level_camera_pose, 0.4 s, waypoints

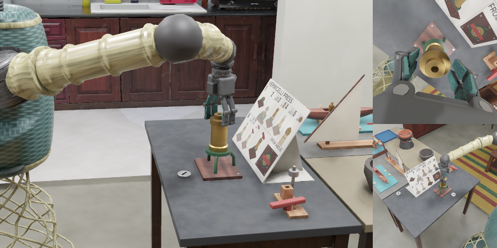R 123 599 1715, 0 100 0, 61 0 -79, 77. Camera 791, 1 34 94, 100 -2 0
R531650679500600500561500421077

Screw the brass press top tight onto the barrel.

R531650679500600500600500491077
